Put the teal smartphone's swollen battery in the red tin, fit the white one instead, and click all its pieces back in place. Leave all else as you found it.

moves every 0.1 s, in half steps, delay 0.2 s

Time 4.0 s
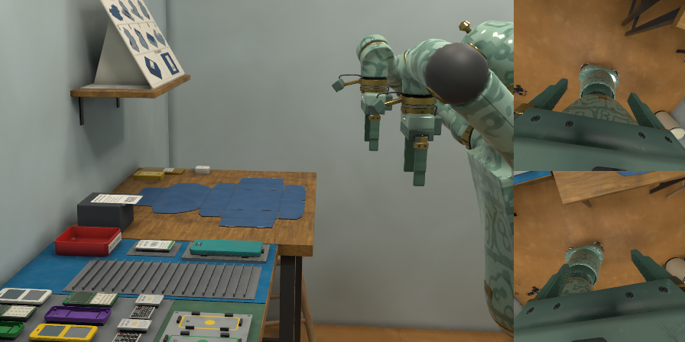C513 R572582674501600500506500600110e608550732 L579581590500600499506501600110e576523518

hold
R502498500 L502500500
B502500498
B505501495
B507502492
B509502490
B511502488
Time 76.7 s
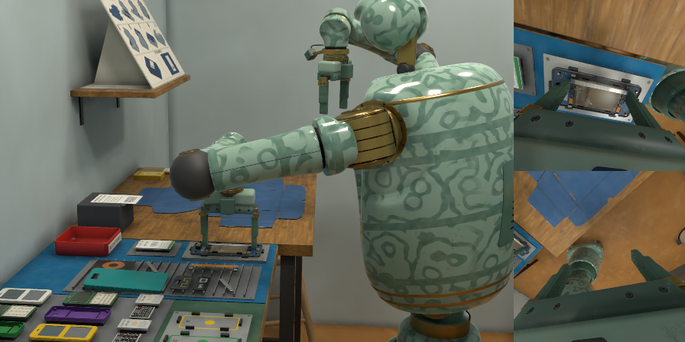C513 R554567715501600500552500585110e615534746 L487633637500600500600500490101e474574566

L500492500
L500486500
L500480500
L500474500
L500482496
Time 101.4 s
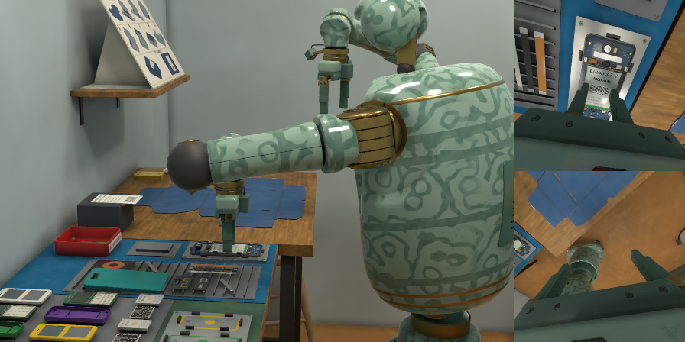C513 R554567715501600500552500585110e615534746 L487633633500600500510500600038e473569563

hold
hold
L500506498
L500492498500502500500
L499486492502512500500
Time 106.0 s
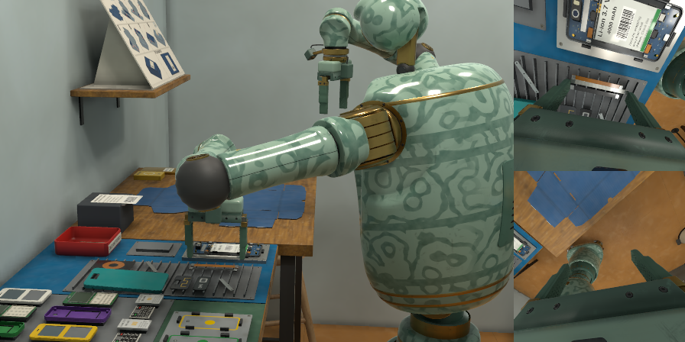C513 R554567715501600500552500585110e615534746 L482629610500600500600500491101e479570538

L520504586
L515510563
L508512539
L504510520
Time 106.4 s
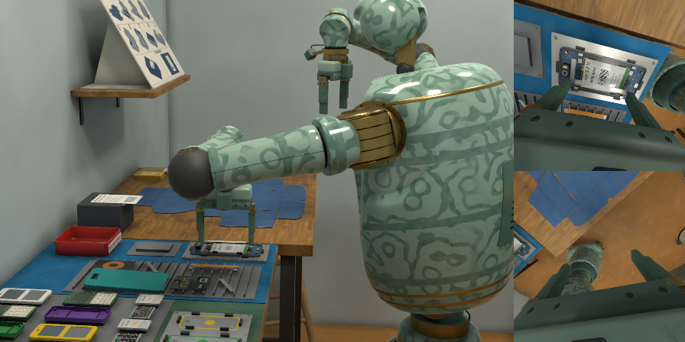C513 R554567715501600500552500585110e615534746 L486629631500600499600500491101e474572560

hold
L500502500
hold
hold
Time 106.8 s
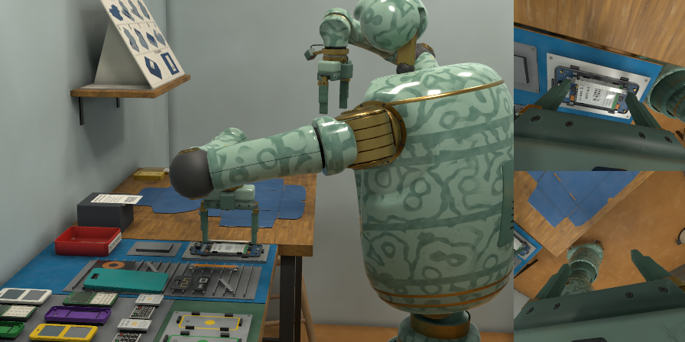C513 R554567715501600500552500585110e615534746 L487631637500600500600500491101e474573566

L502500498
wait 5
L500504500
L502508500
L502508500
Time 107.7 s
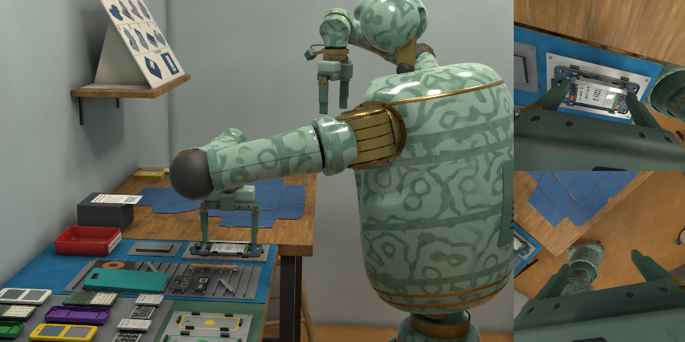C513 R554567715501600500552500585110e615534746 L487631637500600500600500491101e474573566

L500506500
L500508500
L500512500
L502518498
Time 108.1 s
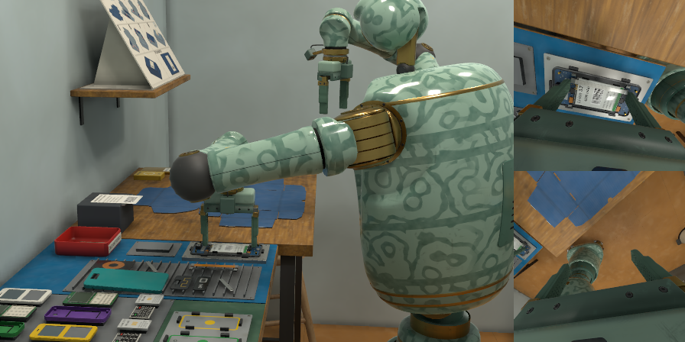C513 R554567715501600500552500585110e615534746 L487633637500600500600500491101e474574566

L502522498
L502522498
hold
hold
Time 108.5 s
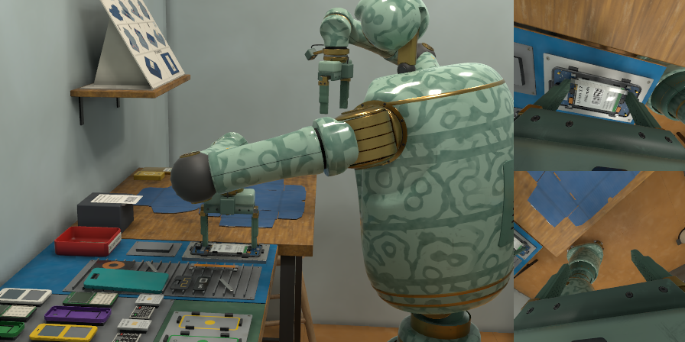C513 R554567715501600500552500585110e615534746 L487633637500600501600500491101e474575565

L502508500
L502498500
L502496500
hold
hold
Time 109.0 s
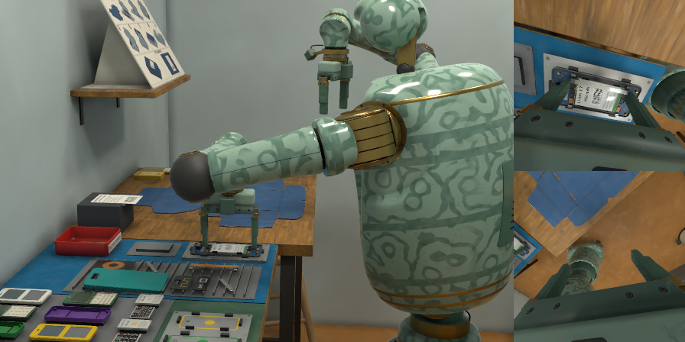C513 R554567715501600500552500585110e615534746 L487633637500600500600500491101e474575566

hold
L502496500500500500510
L502498500500500500504
hold
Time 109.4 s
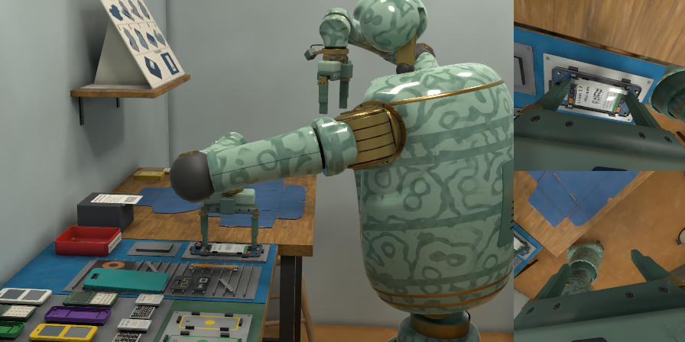C513 R554567715501600500552500585110e615534746 L487633637500600500600500491101e474575566

hold
hold
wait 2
L500492498
L500486496
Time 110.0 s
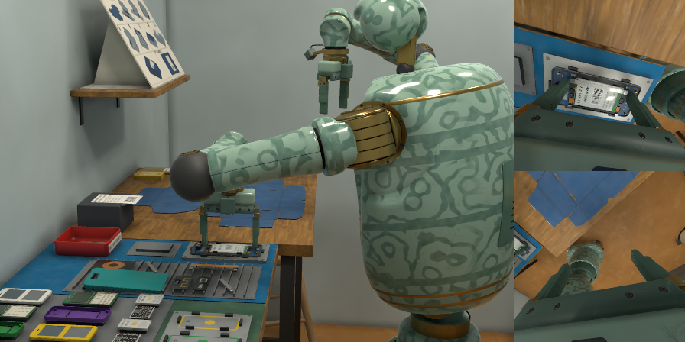C513 R554567715501600500552500585110e615534746 L488633637500600500600500491105e474574566

L496482486
L493484471
L486488447e506498443
L482492426
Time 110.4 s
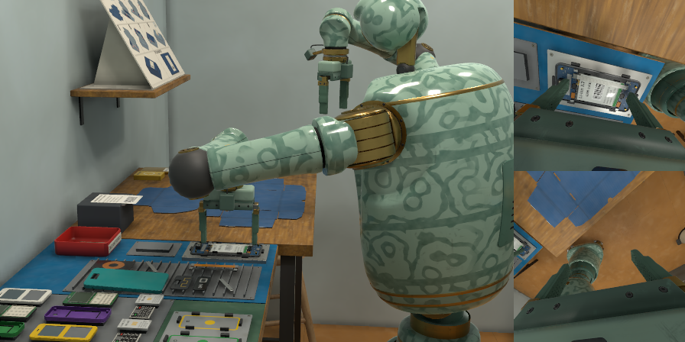C513 R554567715501600500552500585110e615534746 L487630635500600500600500491105e474573565

L481500416
L481506420
L483510435
L489512453
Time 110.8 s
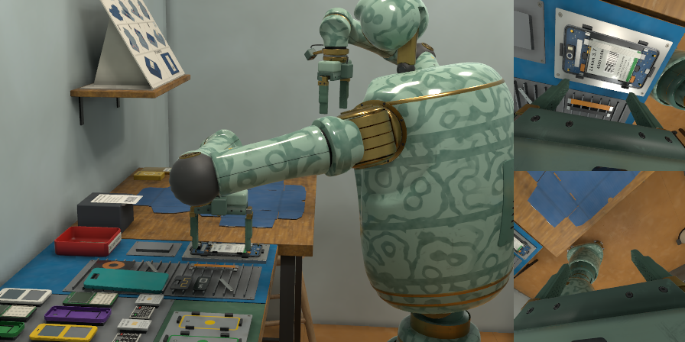C513 R554567715501600500552500585110e615534746 L483629619500600500600500491105e476572549

L493510473
L499506490
hold
hold
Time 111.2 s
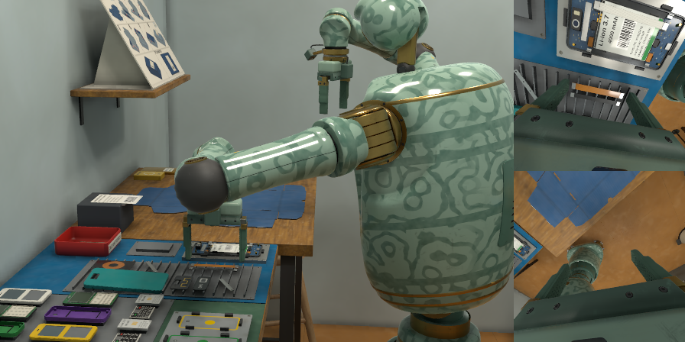C513 R554567715501600500552500585110e615534746 L481632610500600500600500491105e479572539

L500500500
hold
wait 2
L502506500
L500514500
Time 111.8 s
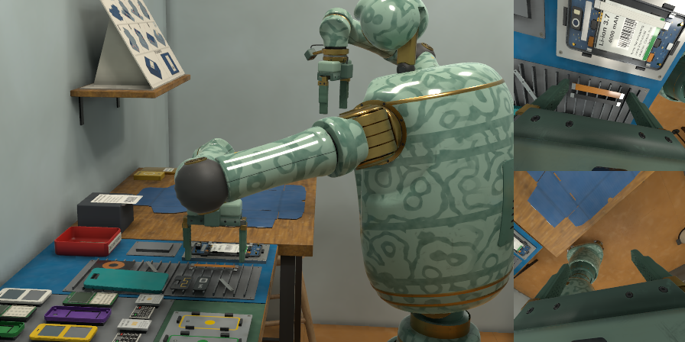C513 R554567715501600500552500585110e615534746 L481632611500600500600500491105e479572539

L500516500
L502512500
hold
hold
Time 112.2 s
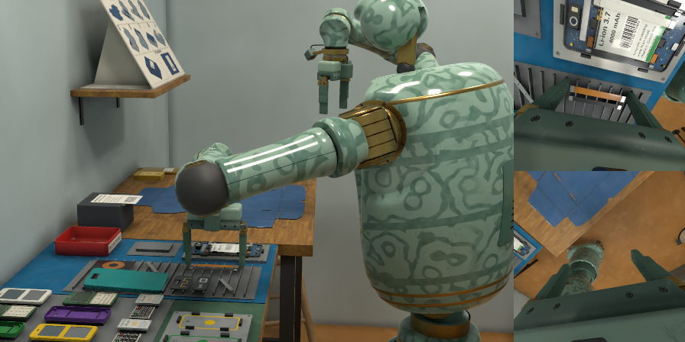C513 R554567715501600500552500585110e615534746 L481635611500600500600500491104e480573539

L500504498500500500488
hold
hold
hold
hold
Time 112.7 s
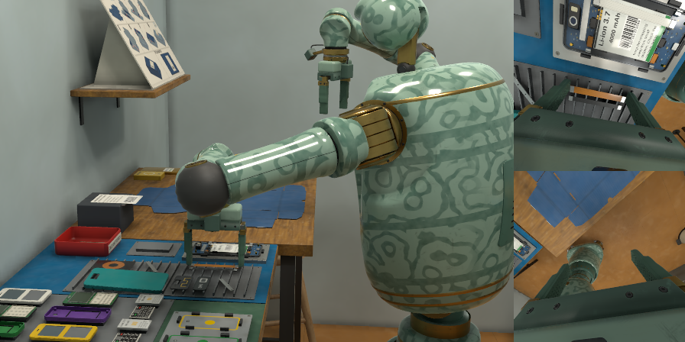C513 R554567715501600500552500585110e615534746 L481635611500600500600500491101e480573539

hold
L500494500
L502486502
L503478510
L508474521
L515476543
L521482562500502500500
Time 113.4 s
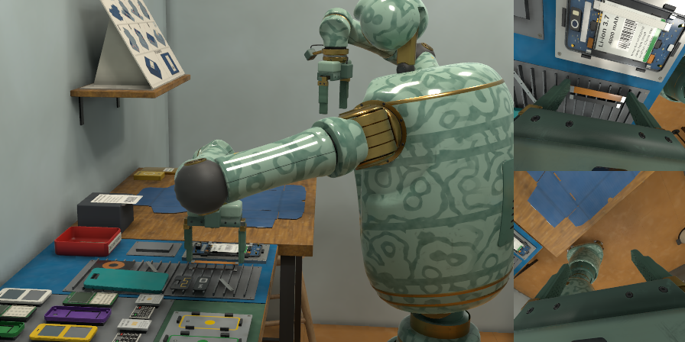C513 R554567715501600500552500585110e615534746 L481632611500600500600500491101e479572540

L522490568
L521500564
L515508545
L509514525
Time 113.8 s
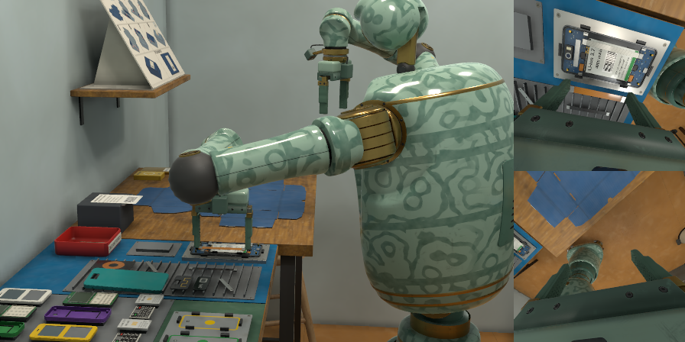C513 R554567715501600500552500585110e615534746 L485628623500600499599500490101e475571552

L505510511
L502504504
hold
L500500498
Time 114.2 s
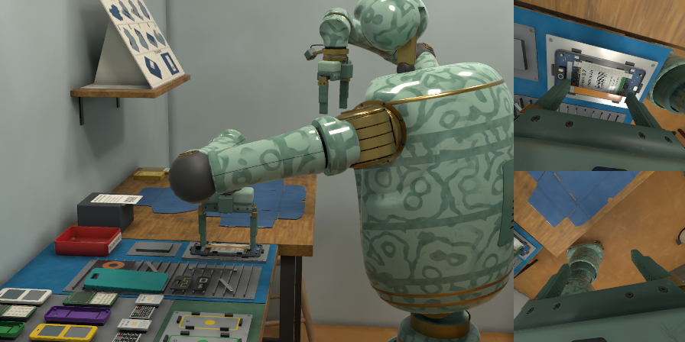C513 R554567715501600500552500585110e615534746 L487631630500600500599500490101e474573559

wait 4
L500500500
hold
hold
hold
L502504500
L500508500500498500500
L500508500
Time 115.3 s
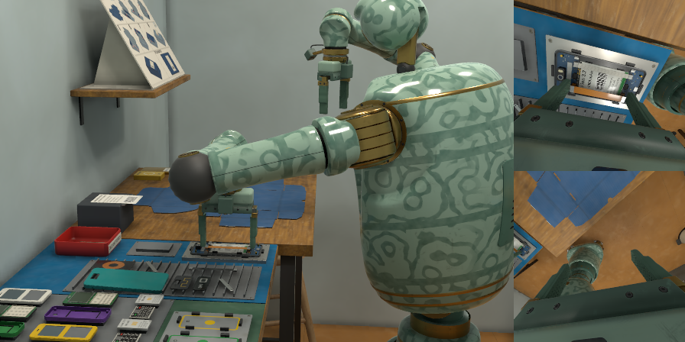C513 R554567715501600500552500585110e615534746 L487631630500600500599500490101e474573559

L502506500
L502508500
L500512500
L500516498
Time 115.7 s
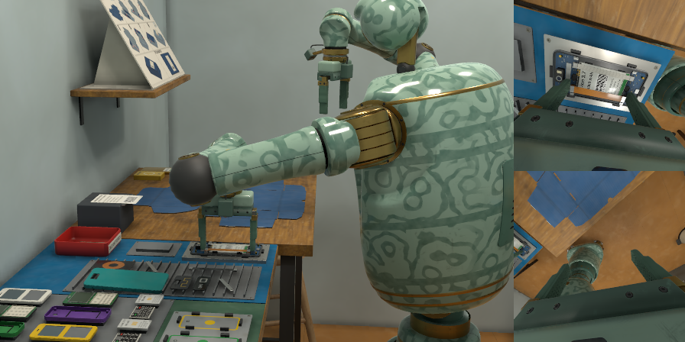C513 R554567715501600500552500585110e615534746 L487633630500600500600500491101e475574559

L500520500
hold
hold
hold
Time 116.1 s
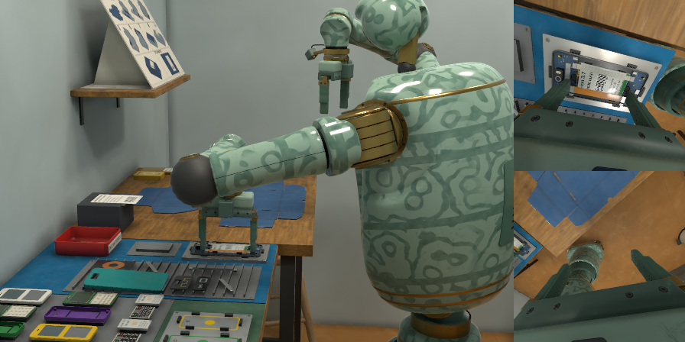C513 R554567715501600500552500585110e615534746 L487633630500600500600500491101e475575559

L500508498
L500498498
L500496500
L500494500
hold
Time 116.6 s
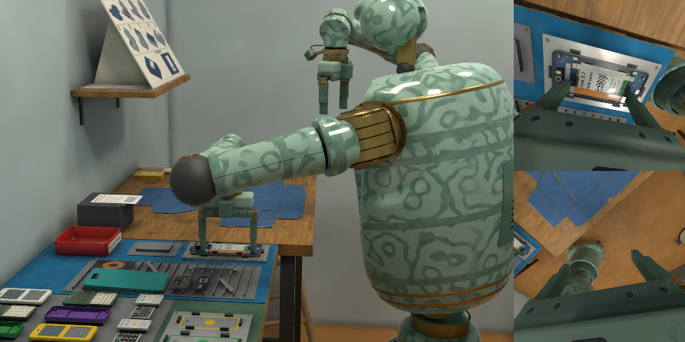C513 R554567716501600500552500585110e615534746 L487633630500600500600500491101e475575559

hold
L500496500500500500510
L500498500500500500504
hold
hold
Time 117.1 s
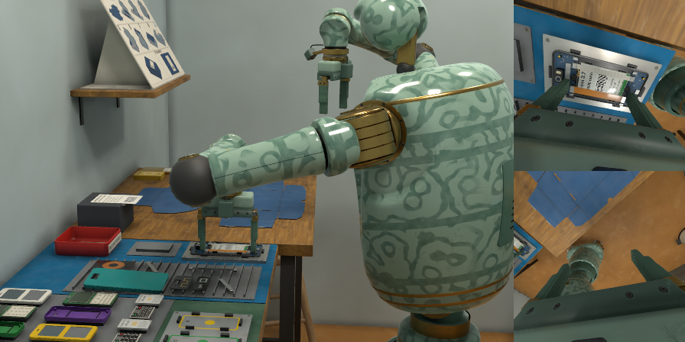C513 R554567715501600500552500585110e615534746 L487633630501600500600499491109e475575559

hold
hold
hold
hold
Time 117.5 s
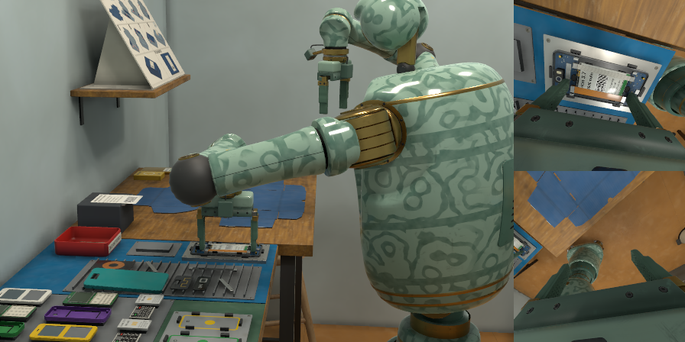C513 R554567715501600500552500585110e615534746 L487633630500600500600500491105e475575559

hold
L502492498
L502484496
L496482486
L493484471
L488488445
L482492424
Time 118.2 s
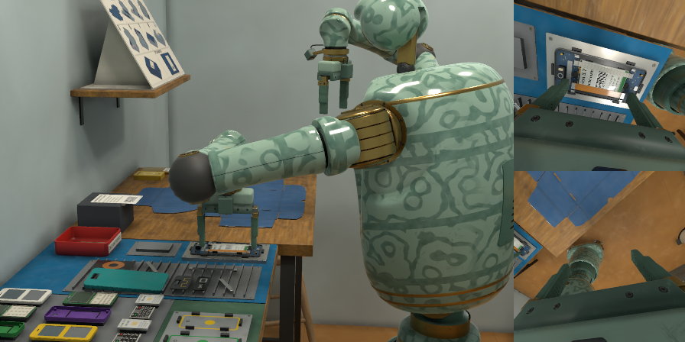C513 R554567715501600500552500585110e615534746 L486631629500600500600500491105e474573558

L481500416
L481506418
L485512433
L489512453
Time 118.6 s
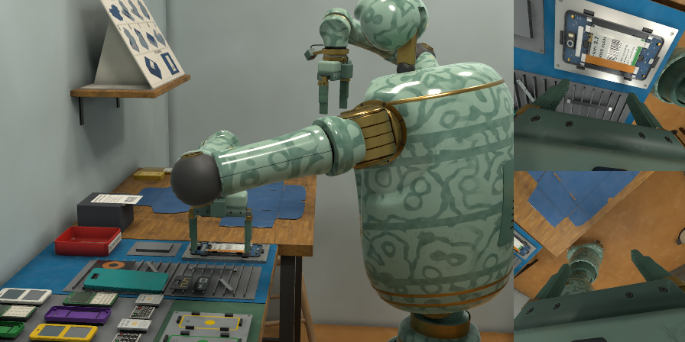C513 R554567715501600500552500585110e615534746 L483629615500600500600500491105e478571543

L493510475
L497506490
hold
hold
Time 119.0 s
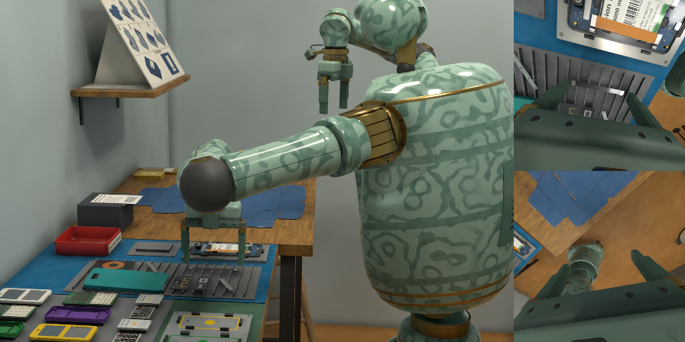C513 R554567715501600500552500585110e615534746 L480631604500600500600500491105e482570532

hold
L500508500
L500516498
L500516498
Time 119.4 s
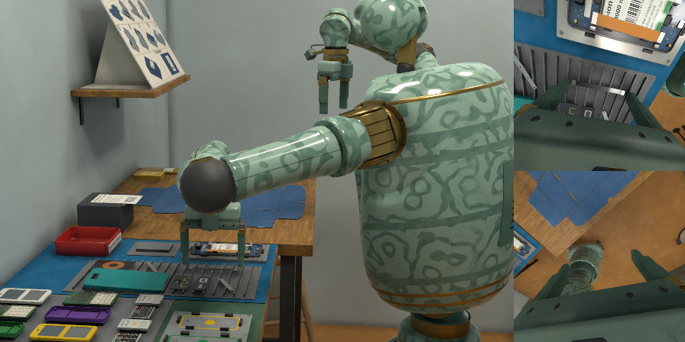C513 R554567715501600500552500585110e615534746 L480632604500600500600500491105e482570532

L500510500
hold
L502504500500500500488
hold
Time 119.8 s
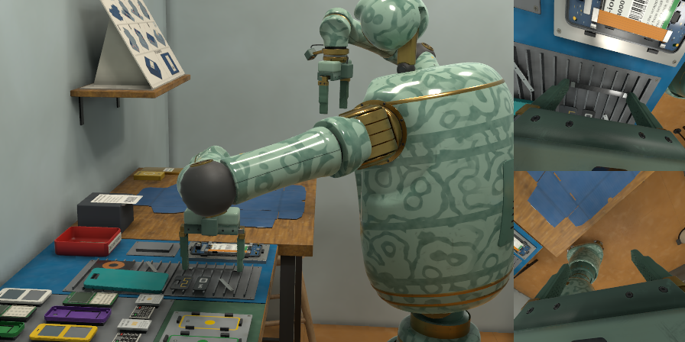C513 R554567715501600500552500585110e615534746 L480635603500600500600500491104e482571532

hold
L502504500
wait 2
L502494500
L502486502
L503478512
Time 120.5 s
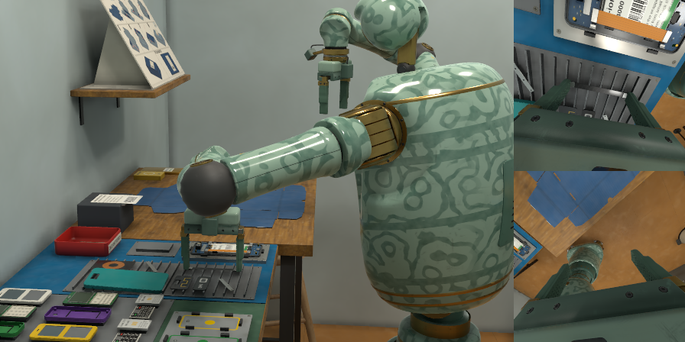C513 R554567715501600500552500585110e615534746 L480635604500600500600500491101e482571532

L507476525
L513480547
L517484567
L519488578
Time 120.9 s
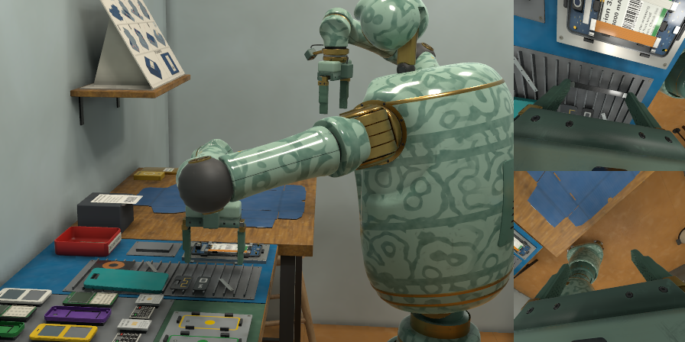C513 R554567715501600500552500585110e615534746 L481631606500600500600500491101e481570534

L519492580502502500500
L518498574
L517504565
L513510549
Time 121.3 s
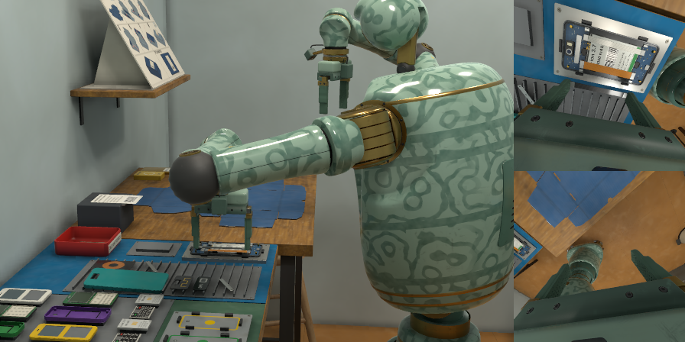C513 R554567715501600500552500585110e615534746 L484628622500600500600500490101e475571551

L507512531
L504510514
hold
hold
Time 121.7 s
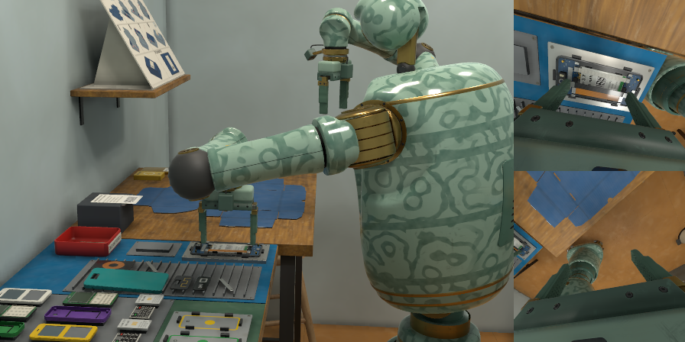C513 R554567715501600500552500585110e615534746 L487630633500600500599500490101e474573562

hold
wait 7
L500504498
L500508498
L500510498
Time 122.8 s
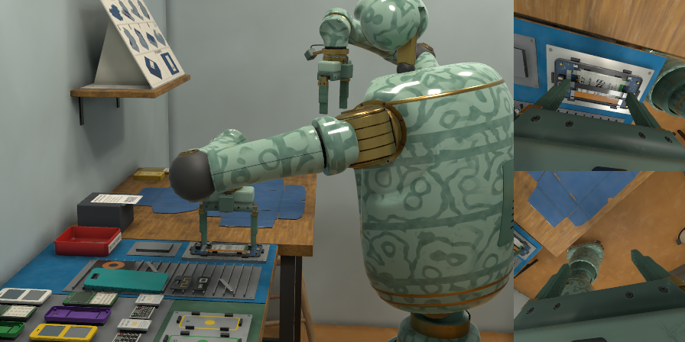C513 R554567715501600500552500585110e615534746 L487631633500600500599500490101e474573562

L502508498
L502508500
L502512500
L500518500e504518502
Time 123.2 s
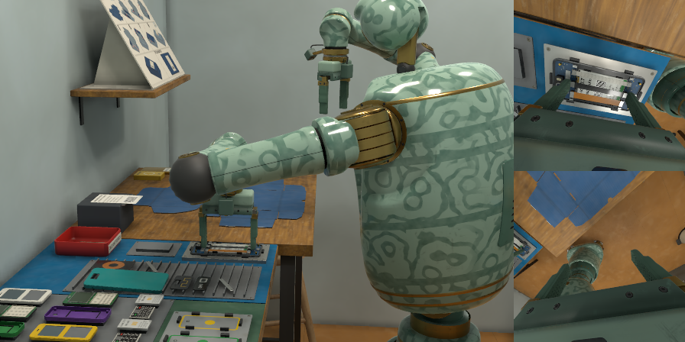C513 R554567715501600500552500585110e615534746 L487633633500600500599500490101e474574562

L500522498e504520500
Le504518500
hold
L500522500498498500500
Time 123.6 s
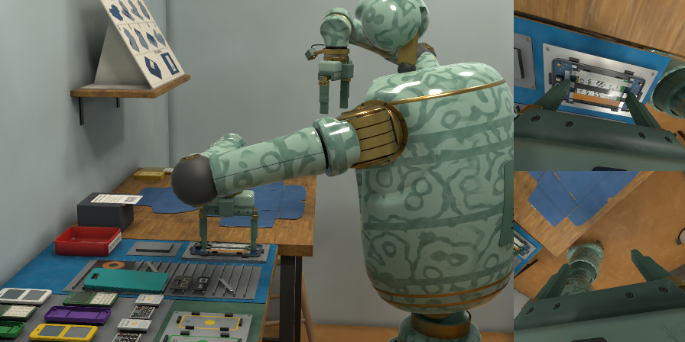C513 R554567715501600500552500585110e615534746 L487633633500600501599500490101e475576562

hold
hold
L500508500500500500500
L500498500
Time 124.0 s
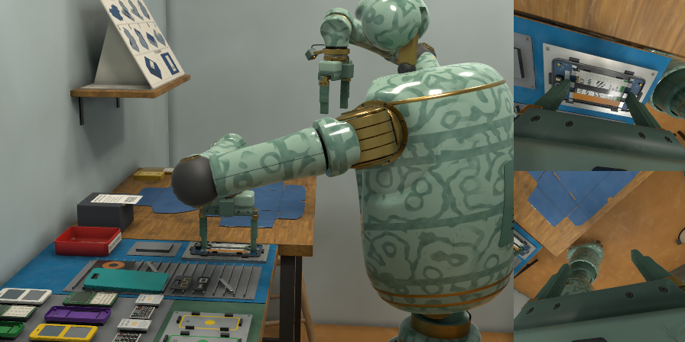C513 R554567715501600500552500585110e615534746 L487633633500600500600500490101e475576562

L500496500
hold
hold
hold
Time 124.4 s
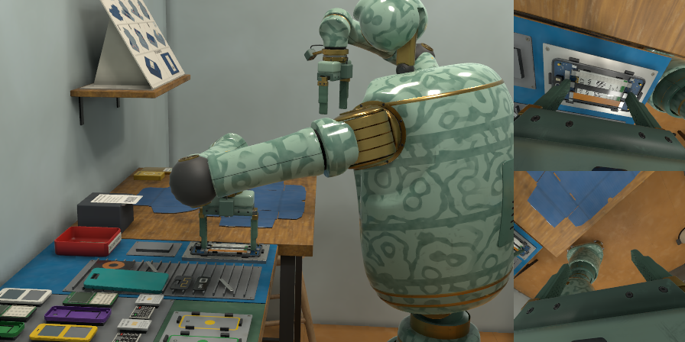C513 R554567715501600500552500585110e615534746 L487633633500600500600500490101e474576562

L500498500500500500510
L500498500500500500504
L500500500
hold
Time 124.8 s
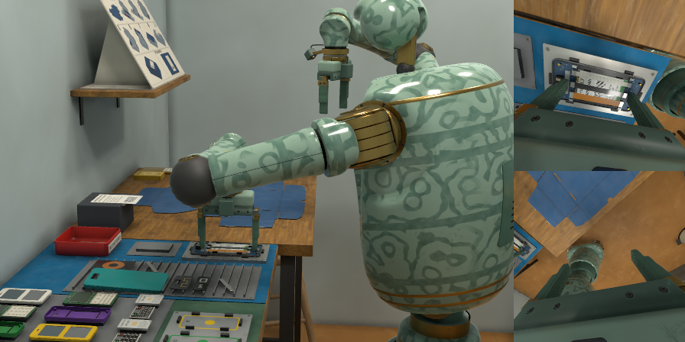C513 R554567715501600500552500585110e615534746 L487633633501600500599499490109e475576562

hold
hold
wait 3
L502492498
L502484496500498500500
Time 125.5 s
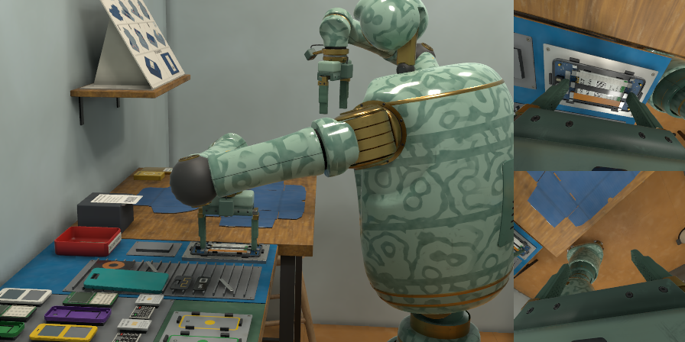C513 R554567715501600500552500585110e615534746 L487633633500600500600500490105e475576562

L500482484500492500500
L502486464500484500500
L503490437500478500500
L503492415500476500460
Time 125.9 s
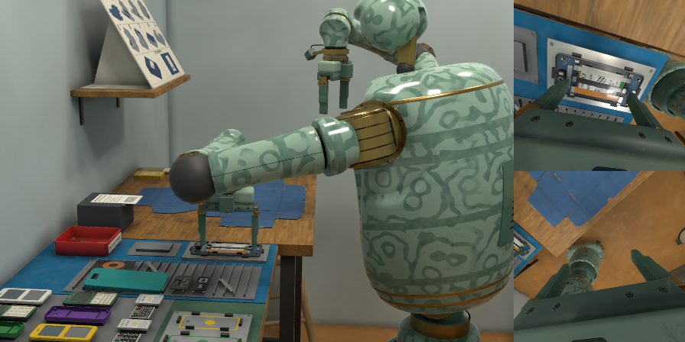C513 R554567715501600500552500585110e615534746 L487630631500600500600500494105e474574561

L502494405500478500460
L501498403500478500460
L501500403498476500460
L503502403498476498460
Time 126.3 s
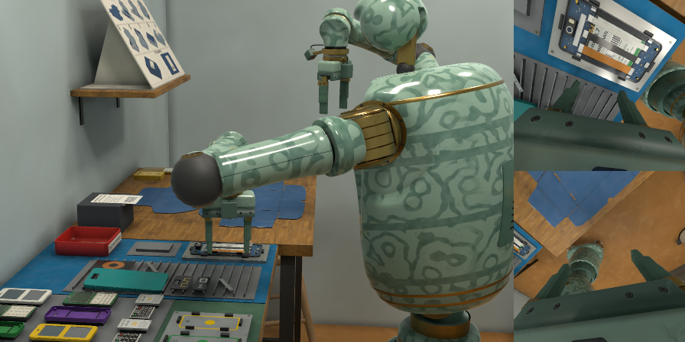C513 R554567715501600500552500585110e615534746 L487629613500600501599500511065e477571544

L504506405500478498460
L502508409500478500479
L502508425498480500500
L502510445498482500500
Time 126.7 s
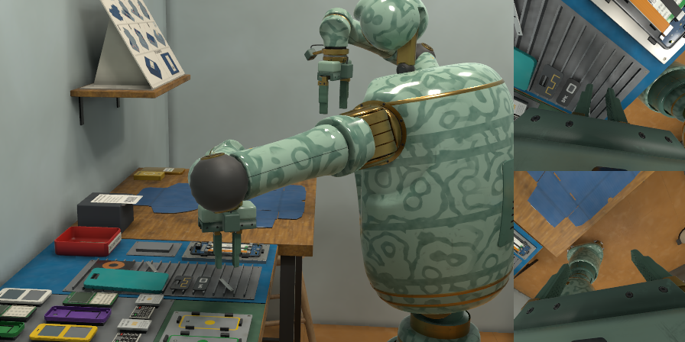C513 R554567715501600500552500585110e615534746 L488630592500600501596500529025e487567523

L501508470
L500506486500496500500
L500502496500498500500
hold
